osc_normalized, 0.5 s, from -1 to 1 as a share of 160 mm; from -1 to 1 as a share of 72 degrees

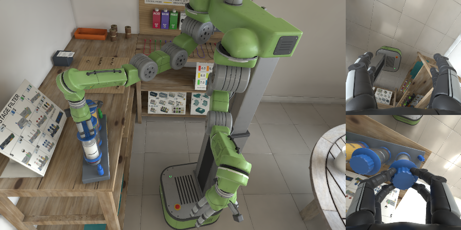R 619 94 248, -1 0 -100, -29 96 0, 28, tips 19 -22 146, 18 21 145, -18 22 146, -18 -23 145. L 180 511 221, 0 0 -100, 98 20 0, 126, tips 18 74 147, 18 -74 147, -18 -74 147, -18 74 147. Base. Camera 444 788 965, -21 -70 -68, -97 21 8

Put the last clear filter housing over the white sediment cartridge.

[0.003, -0.002, -0.105, 0.000, 0.000, 0.000, 0.80, 0.000, 0.000, 0.000, 0.000, 0.000, 0.000, 0.000, 0.000, 0.000, 0.000, 0.000, 0.000, 0.000, 0.000, 0.000, 0.000, 0.000, 0.000, -1.00, 0.000, 0.000, 0.000, 0.000, 0.000, 0.000, 0.000, 0.000, 0.000, 0.000, 0.000, 0.000, 0.000, 0.000, 0.000]
